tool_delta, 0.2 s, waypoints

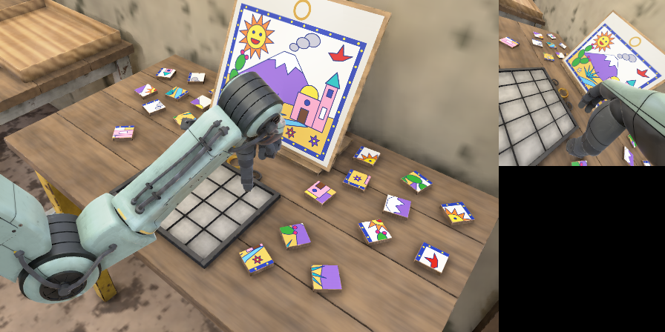R 6 539 582, 0 100 0, 20 0 98, 72, tips 20 10 149, 31 101 150, 8 101 150, -13 48 80. Base. Camera 674, 0 68 73, 100 0 0

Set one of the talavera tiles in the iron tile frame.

R465476531500500483495t500501500i500499500m500499500r499500500 B500500500
